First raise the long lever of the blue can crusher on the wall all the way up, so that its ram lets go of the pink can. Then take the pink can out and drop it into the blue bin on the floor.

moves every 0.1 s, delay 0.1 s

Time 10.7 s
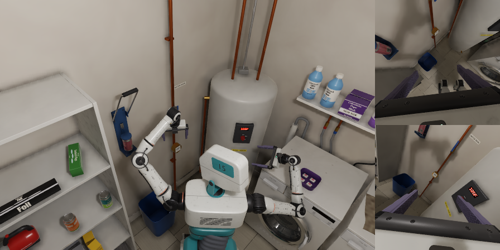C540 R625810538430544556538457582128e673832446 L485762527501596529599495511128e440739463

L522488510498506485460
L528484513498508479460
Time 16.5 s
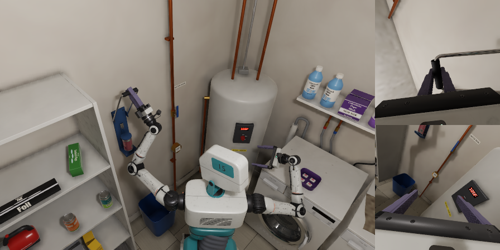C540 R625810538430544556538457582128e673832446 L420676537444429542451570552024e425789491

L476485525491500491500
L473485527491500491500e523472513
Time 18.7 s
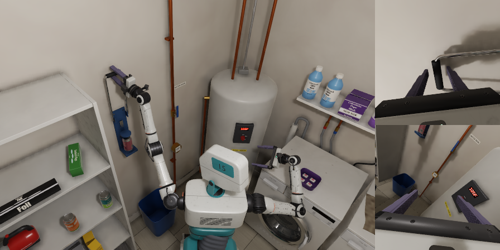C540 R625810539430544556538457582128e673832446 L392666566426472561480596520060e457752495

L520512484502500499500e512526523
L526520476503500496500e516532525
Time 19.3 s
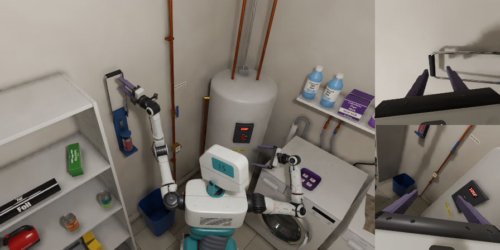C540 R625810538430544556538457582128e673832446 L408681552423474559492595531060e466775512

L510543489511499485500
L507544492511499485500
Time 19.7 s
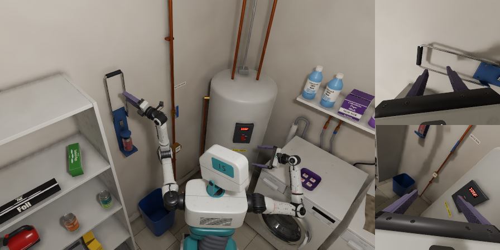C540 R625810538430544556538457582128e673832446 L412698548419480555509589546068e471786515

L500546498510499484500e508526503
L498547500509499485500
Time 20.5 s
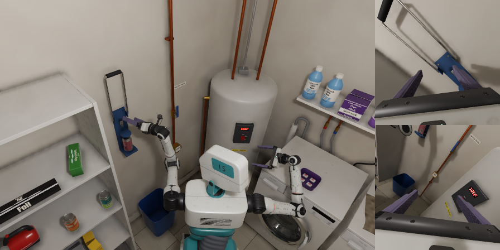C540 R625810539430544556538457582128e673832446 L411741548415504553545558568100e481813516

L495554505506500483500e510524493
L495554505505499483500e511522493
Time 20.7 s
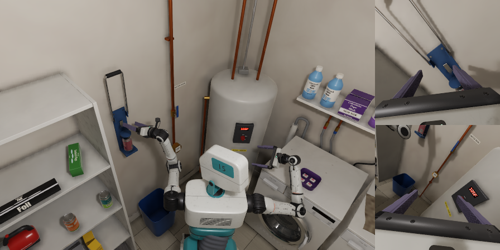C540 R625810539430544556538458582128e673832446 L409753549416512553552548571100e484818515

L495553506504499482500
L495551506504500482500
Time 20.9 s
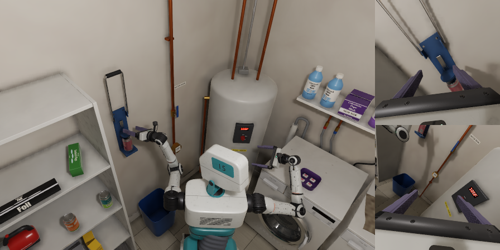C540 R625810538430544556538457582128e673832446 L408766550418520554557537573100e486823513

L495548506503500482500
L496546506502500482500
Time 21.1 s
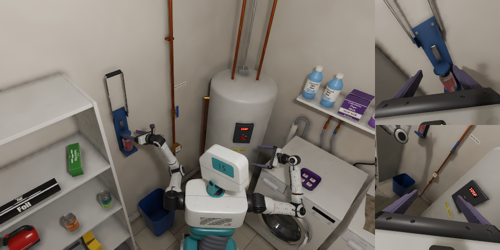C540 R625810538430544556538457582128e673832446 L407777552421530554561526574100e489826512

L497542505501500482500
L496535504500500483500
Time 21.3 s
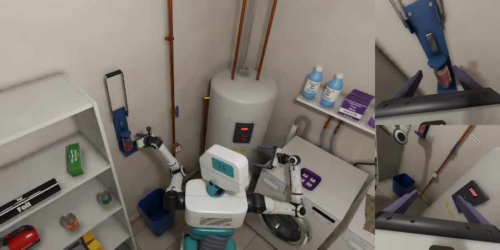C540 R625810538430544556538457582128e673832446 L406788553426539555564516575100e491827511

L497526503500501486500
L499518502500501490500
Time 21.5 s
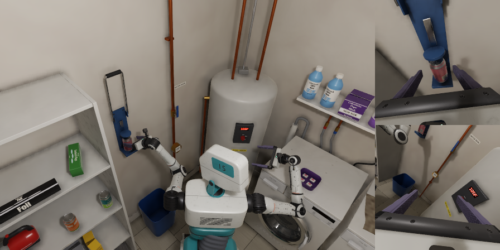C540 R625810538430544556538457582128e673832446 L405796554432548555566507575100e491826512

L500510501500500494500
hold
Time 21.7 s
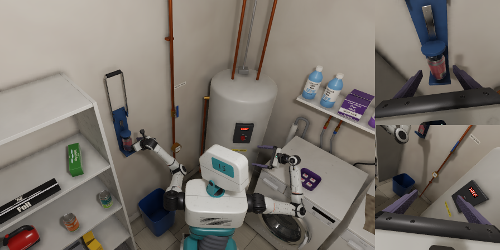C540 R625810538430544556538457582128e673832446 L405801554437554556567501574100e491825512

hold
hold
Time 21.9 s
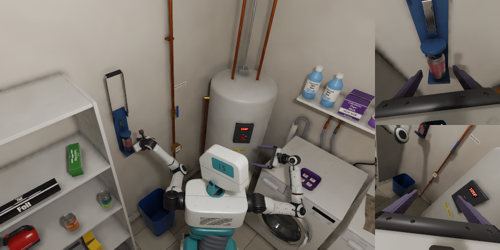C540 R625810538430544556538457582128e673832446 L405801554438555556567500574100e491825513

hold
L494504505
L488509510
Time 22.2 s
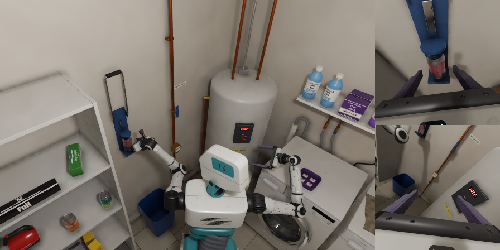C540 R625810538430544556538457582128e673832446 L405801554438555556567500574100e491824513

L483513514
L482515515e487506499
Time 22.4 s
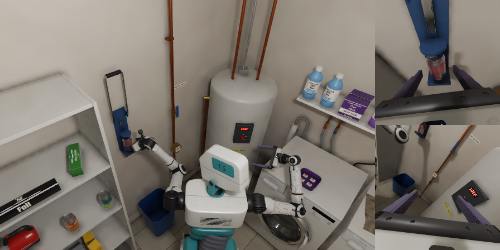C540 R625810538430544556538457582128e673832446 L402803557438555556567500575100e490825512

L483516515e488507498
L484514514500500500500e490504499
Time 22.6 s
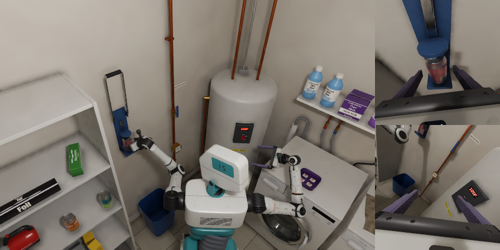C540 R625810538430544556538457582128e673832446 L398806560438555556567500575100e487827512

L487510512e492503499
L491508509
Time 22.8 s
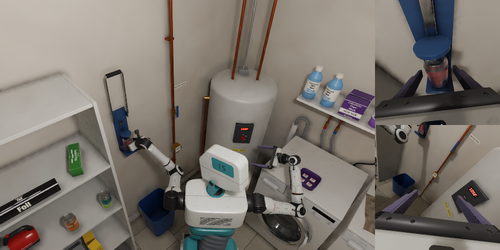C540 R625810538430544556538457582128e673832446 L394809563438555556567500574100e485828512

L495505504
hold
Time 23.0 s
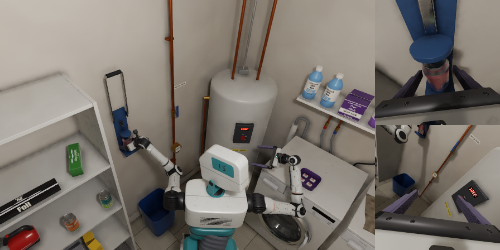C540 R625810539430544556538457582128e673832446 L392811565438555555567500575100e484828512

L500500500
L501500500500500500496
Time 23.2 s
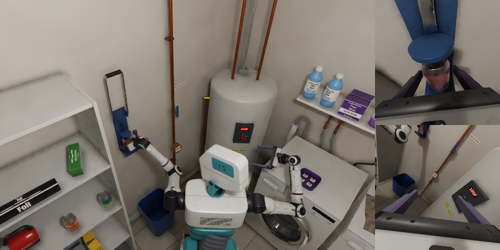C540 R625810538430544556538457582128e673832446 L392812566438555556567500575100e483828512

hold
L500500500
hold
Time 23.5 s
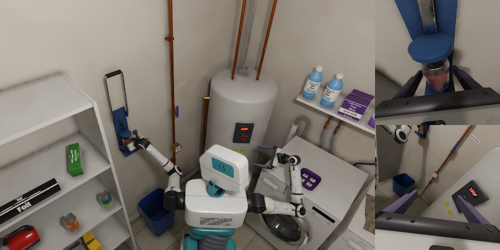C540 R625810538430544556538457582128e673832446 L392812566438555556567500575100e484828512

L500500500500500500496
hold
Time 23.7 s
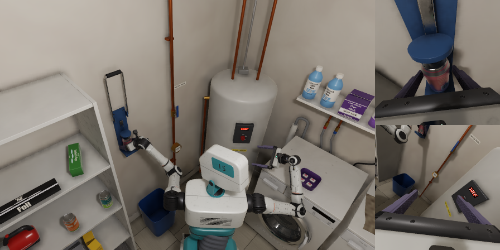C540 R625810538430544556538457582128e673832446 L392812566438555556567500575093e483828512

L500500500500500500496
hold
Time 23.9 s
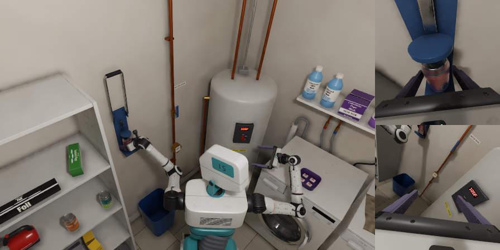C540 R625810538430544556538457582128e673832446 L392812566438555556567500575089e484828512

L500500500500500500496
hold
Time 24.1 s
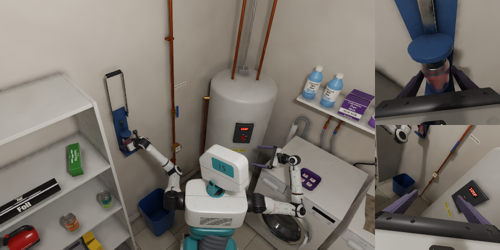C540 R625810538430544556538457582128e673832446 L392812566438555556567500575085e484828512

L500500500500500500496
hold
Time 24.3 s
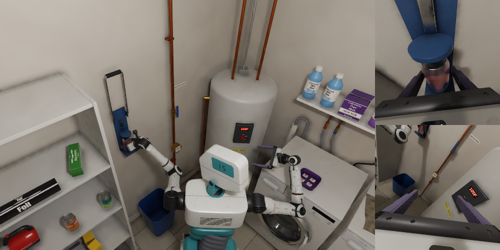C540 R625810538430544556538457582128e673832446 L392812566438555556567500575081e484828512

L500500500500500500496
hold
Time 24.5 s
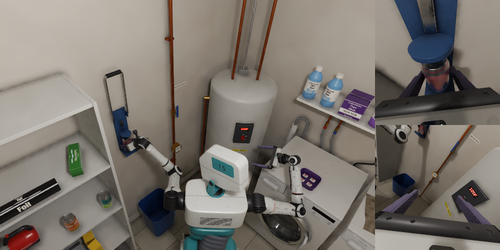C540 R625810538430544556538457582128e673832446 L392812566438555556567500575077e484828512

L500500500500500500496
hold
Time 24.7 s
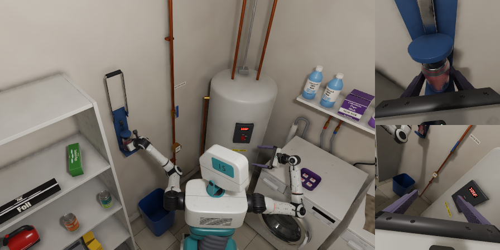C540 R625810538430544556538457582128e673832446 L392812566438555556567500575073e484828512

L500500500500500500496
hold
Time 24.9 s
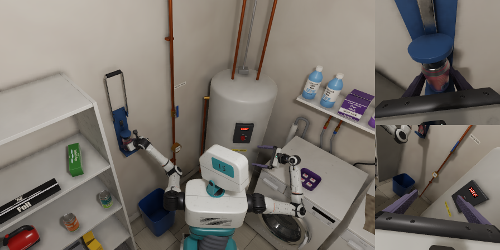C540 R625810538430544556538457582128e673832446 L392812566438555556567500575069e484828512

L500500500500500500496
hold
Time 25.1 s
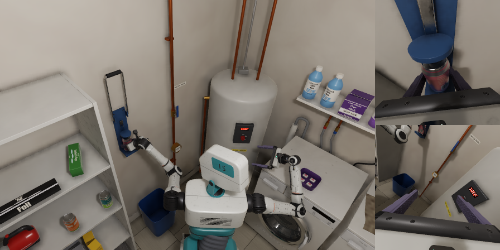C540 R625810538430544556538457582128e673832446 L392812566438555556567500575065e484828512

L500500500500500500496
hold
hold
L500500500500500500496
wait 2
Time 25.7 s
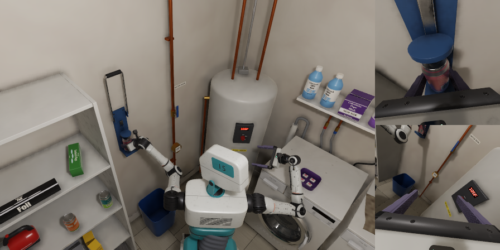C540 R625810538430544556538457582128e673832446 L392812566438555556567500575064e484828512

L505495494
L512491487
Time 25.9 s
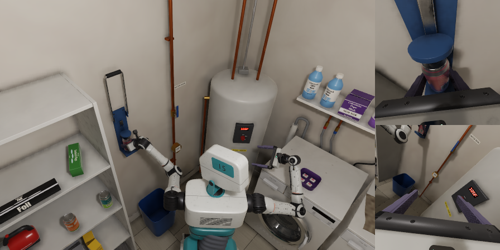C540 R625810539430544556538457582128e673832446 L392812565438555556567500575064e484828512

L519492480
L524498475
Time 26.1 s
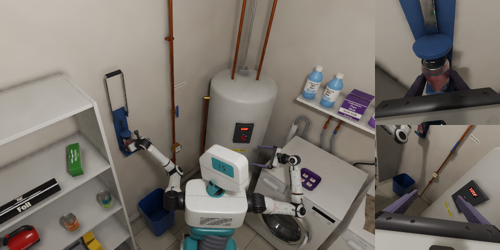C540 R625810538430544556538457582128e673832446 L396809562438555556567500574064e485828512

L530508471498497499500
L533518472497493498500
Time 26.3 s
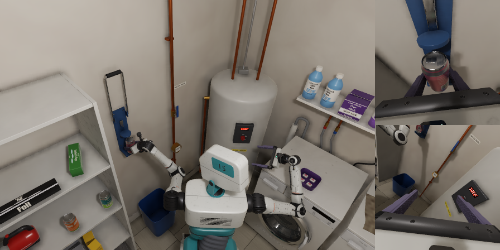C540 R625810538430544556538457582128e673832446 L401809556437555556566500575064e489830511

L529533482496489497500e523529480
L523545493494486496500e512536476
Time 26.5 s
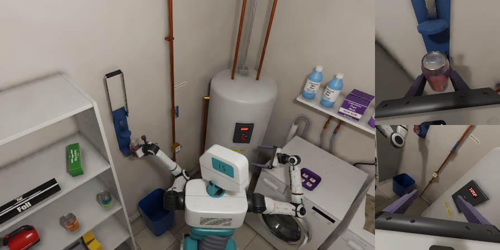C540 R625810538430544556538457582128e673832446 L409814550435557550562500579064e496834508

L517552501494486495500e502535476
L513552506494488495500e500527479
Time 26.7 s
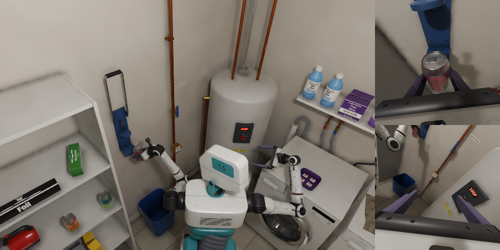C540 R625810539430544556538457582128e673832446 L414828550431562538550503587064e499846500

L510552509494489496500e495522482
L509552511494490497500e497518485
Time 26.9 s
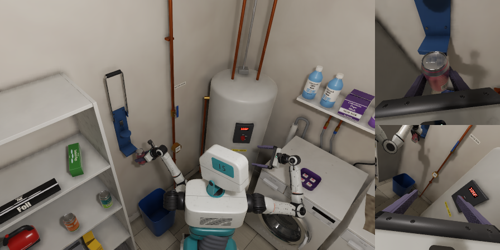C540 R625810538430544556538457582128e673832446 L416837551431565531544505590064e499848498

L508552511495492497500e501512489
L508551512496493496500e503507492
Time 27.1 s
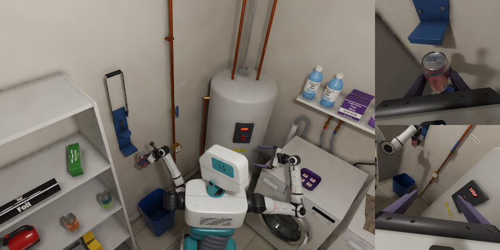C540 R625810539430544556538457582128e673832446 L418851554430568521536509593064e498854493

L507552511496494497500
L506552511496496497500
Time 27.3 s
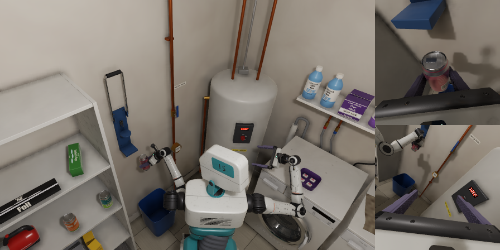C540 R625810538430544556538457582128e673832446 L419860556431570516532511594064e499854492

L507552511497497497500
L506551510497497498500
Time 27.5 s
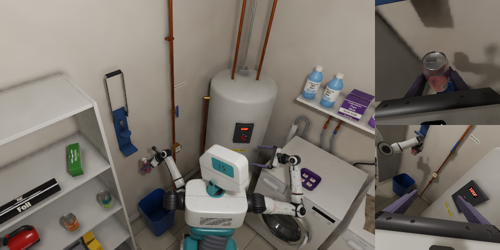C540 R625810539430544556538457582128e673832446 L421872559432572511530513595064e499855491

L506551509498498498500
L506552508498499498500e493506496
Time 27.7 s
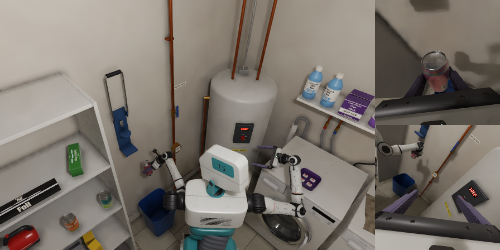C540 R625810538430544556538457582128e673832446 L422883561432573508527515595064e499856490

L506552506499500498500e491507495
L506552505500501498500
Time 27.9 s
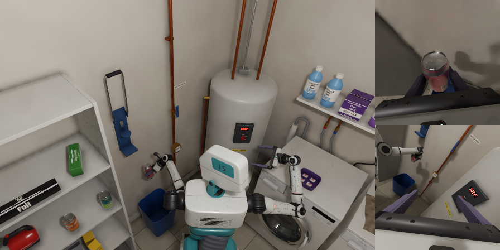C540 R625810539430544556538457582128e673832446 L424898563433574506527516595064e496858489

L507552503500502498500
L508553501501502498500
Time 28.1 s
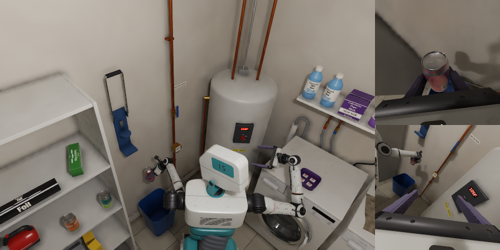C540 R625810538430544556538457582128e673832446 L425907563434575506527516595064e495858489

L508553499502503498500
L508552498502503498500
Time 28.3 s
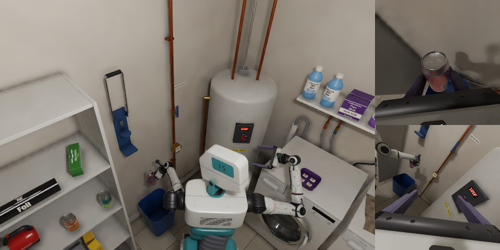C540 R625810539430544556538457582128e673832446 L426919563435576508529515594064e494859487

L508551495503503498500
L509551493504504498500
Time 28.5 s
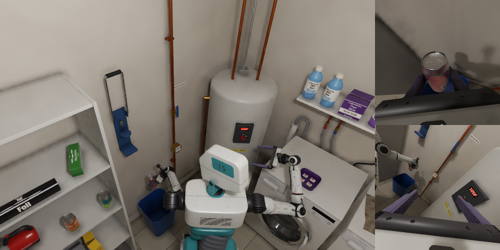C540 R625810539430544556538457582128e673832446 L429934562437576511532513594064e492862485

L510550490504504499500
L510549489505504499500
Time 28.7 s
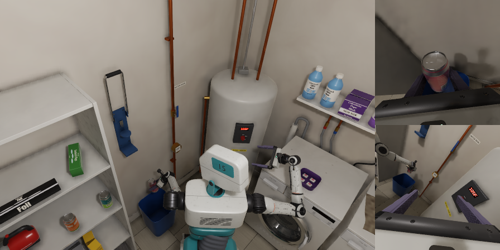C540 R625810538430544556538457582128e673832446 L430942560437577514534510594064e491863484

L510548487506504499500
L510544486505504499500
